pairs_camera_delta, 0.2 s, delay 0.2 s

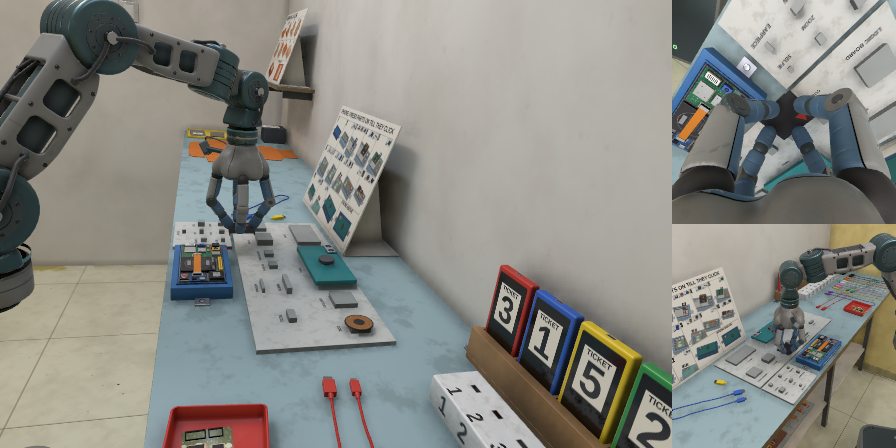R -199 -7 961, -10 94 32, 96 0 28, 30, tips 0 -21 157, 29 0 157, 0 28 158, -28 0 158. Camera 389, 11 -94 -31

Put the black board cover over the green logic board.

position x=-61 y=+20 z=-68 rotation rx=-0.1 ry=-0.4 rz=+0.2 grip=-15 thumb thumb_x=+0 thumb_y=+3 thumb_z=-1 index index_x=-5 index_y=+0 index_z=-2 middle middle_x=+0 middle_y=-6 middle_z=-2 ring ring_x=+6 ring_y=+0 ring_z=-2
